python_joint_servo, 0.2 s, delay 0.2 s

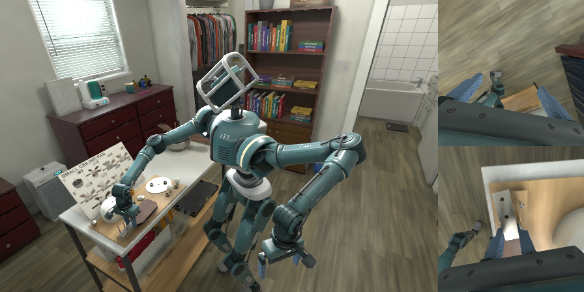R joints 77 9 -96 51 -96 76 3, 576 -76 50, 0 -1 -100, 66 -75 1, 27. L joints 46 128 -63 120 109 -69 75, 210 528 231, 1 -1 -100, 99 -16 1, 110. Torso joints 433. Base. Camera 559 822 906, -41 -77 -49, -87 49 -4
right.servo_j([1.344, 0.161, -1.684, 0.897, -1.667, 1.319, 0.047])
right.gripper.move(0.027)
left.servo_j([0.802, 2.240, -1.097, 2.089, 1.902, -1.205, 1.308])
left.gripper.move(0.110)
torso.move(0.433)
base.move(0.000, 0.000, 0.000)

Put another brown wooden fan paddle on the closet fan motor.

right.servo_j([1.368, 0.176, -1.677, 0.931, -1.661, 1.342, 0.063])
right.gripper.move(0.000)
left.servo_j([0.803, 2.242, -1.099, 2.090, 1.902, -1.204, 1.307])
